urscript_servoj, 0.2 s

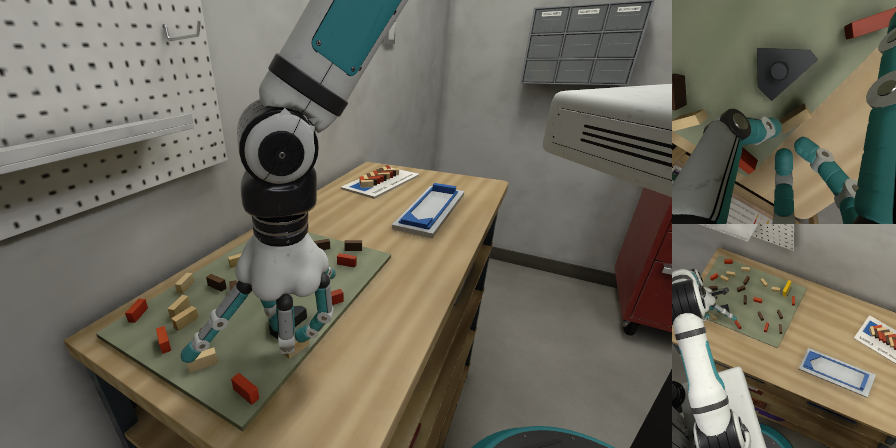R joints -88 53 91 -8 33 -119, 102 587 876, 7 5 -100, -84 -54 -9, 21, tips 0 -18 146, 112 -37 130, 11 15 146, -11 15 146, -112 -37 130. Torso joints 785. Base. Camera -266 585 1207, 88 -16 -45, -20 -98 -3
servoj([-1.5294, 0.9222, 1.5963, -0.1313, 0.5747, -2.0802])
rq_move(222)
set_thumb([0.000, -0.018, 0.146])
set_index([0.112, -0.037, 0.130])
set_middle([0.011, 0.015, 0.146])
set_ring([-0.011, 0.015, 0.146])
set_little([-0.112, -0.037, 0.130])
set_torso([0.785])
set_base([0.000, 0.000, 0.0000])

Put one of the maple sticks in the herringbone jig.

servoj([-1.5310, 0.9286, 1.5975, -0.1394, 0.5654, -2.0859])
rq_move(220)
set_index([0.113, -0.037, 0.129])
set_middle([0.012, 0.016, 0.146])
set_ring([-0.012, 0.016, 0.146])
set_little([-0.113, -0.037, 0.129])
